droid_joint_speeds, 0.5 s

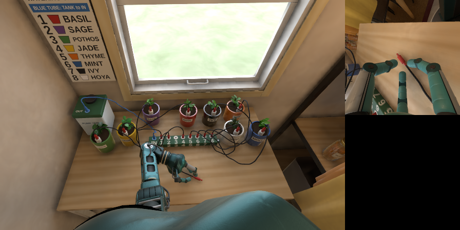R joints 28 19 51 -73 -114 -65, 239 -295 37, -58 -38 -72, 61 40 -69, 27, tips 0 -22 152, 19 11 152, -19 11 153. Torso joints 713. Base. Head -40 52. Camera 88 -49 842, 47 -40 -78, -65 -76 0

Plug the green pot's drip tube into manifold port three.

[0.07, 0.05, -0.14, 0.02, 0.03, 0.09, 0.82, 0.000, 0.000, 0.000, 0.000, 0.000, 0.000, 0.000, 0.000, 0.000, 0.000, 0.000, 0.000, 0.000, 0.00, 0.00]
